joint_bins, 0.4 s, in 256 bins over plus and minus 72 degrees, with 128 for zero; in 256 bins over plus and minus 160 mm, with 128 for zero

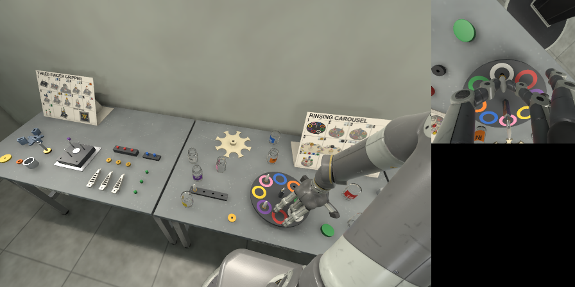R joints 29 22 16 135 -15 30 -142, 409 -79 100, -3 5 -100, -60 80 6, 7, tips 0 -17 175, 30 95 176, 0 14 177, -30 95 176. Torso joints 748. Base. Camera 16 177 855, 64 17 -75, 25 -97 0

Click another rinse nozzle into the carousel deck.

131 130 129 128 130 126 126 0 128 128 128 128 128 128 128 128 128 128 128 128 128 128 128 128
